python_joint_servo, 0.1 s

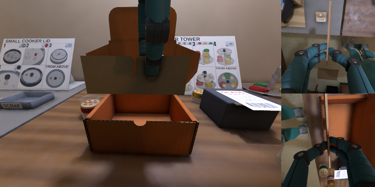R joints 114 43 -75 115 104 -87 97, 352 -10 161, 6 0 -100, 100 0 6, 0, tips 0 -8 145, 12 7 146, -12 7 146. L joints 109 123 -68 133 -63 100 -53, 264 397 247, 10 7 -99, -1 -100 -7, 0, tips 0 6 145, 12 -7 146, -12 -7 146. Torso joints 468. Base. Head 2 21. Camera 200 3 177, 93 3 -36, 3 -100 0
right.servo_j([1.985, 0.759, -1.305, 2.013, 1.815, -1.520, 1.684])
right.gripper.move(0.000)
right.move_thumb(0.000, -0.008, 0.145)
right.move_index(0.012, 0.007, 0.146)
right.move_middle(-0.012, 0.007, 0.146)
left.servo_j([1.897, 2.141, -1.179, 2.324, -1.104, 1.751, -0.929])
left.gripper.move(0.000)
left.move_thumb(0.000, 0.006, 0.145)
left.move_index(0.012, -0.007, 0.146)
left.move_middle(-0.012, -0.007, 0.146)
torso.move(0.468)
base.move(0.000, 0.000, 0.000)
head.move(0.027, 0.366)

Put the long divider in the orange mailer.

right.servo_j([1.966, 0.759, -1.316, 1.975, 1.795, -1.519, 1.641])
right.move_thumb(0.000, 0.006, 0.137)
right.move_index(0.012, -0.005, 0.141)
right.move_middle(-0.012, -0.005, 0.141)
left.servo_j([1.896, 2.139, -1.179, 2.323, -1.105, 1.751, -0.928])
left.gripper.move(0.001)
left.move_thumb(0.000, -0.016, 0.133)
left.move_index(0.012, 0.012, 0.135)
left.move_middle(-0.012, 0.013, 0.135)
